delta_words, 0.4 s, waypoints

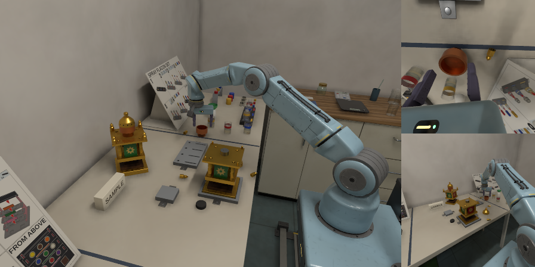R -5 530 1115, 1 100 0, -100 1 2, 64. Base. Camera 590, 2 46 89, 100 -3 0

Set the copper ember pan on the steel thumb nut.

R right 1 down 24 tipaway 0 close 7 B500501500
